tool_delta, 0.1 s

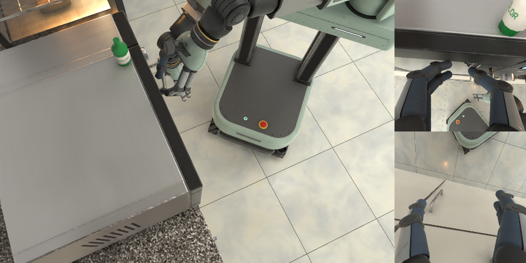R -80 1085 596, -1 100 0, 65 0 -76, 126, tips 0 -75 146, 12 74 147, -12 74 147. L -74 692 383, -59 76 -27, -43 -1 90, 30, tips 0 24 145, 12 -23 145, -12 -23 147. Camera 1845, 1 94 35, 100 -1 0

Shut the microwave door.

R499500501500500500500 L512503507498502503501t500501500i500501503m500499499
